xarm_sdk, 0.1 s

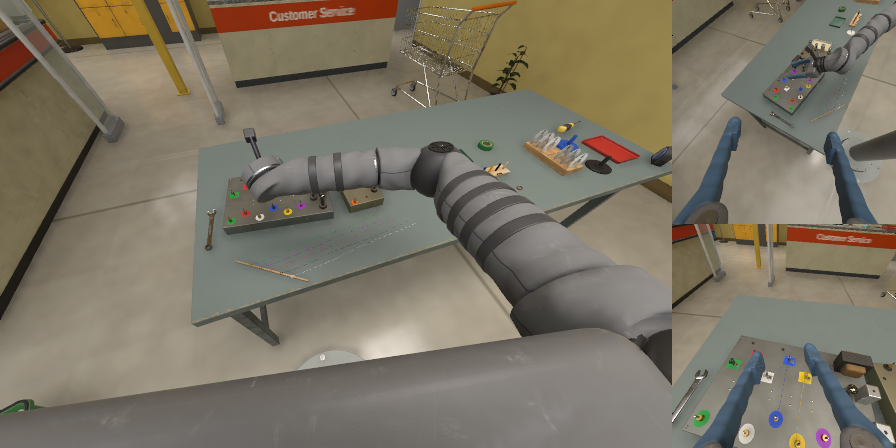R 666 144 172, 83 22 -51, 36 -91 19, 60. L 378 459 481, 53 -43 -73, -79 -57 -24, 124. Camera 93 -9 618, 59 -7 -80, -12 -99 0
right.set_servo_cartesian([666.0, 144.2, 172.3, 159.5, -57.0, 39.0])
right.set_gripper_position(414)
left.set_servo_cartesian([378.0, 458.7, 481.4, -162.0, -39.8, -65.7])
left.set_gripper_position(850)

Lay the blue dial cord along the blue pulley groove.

finish()
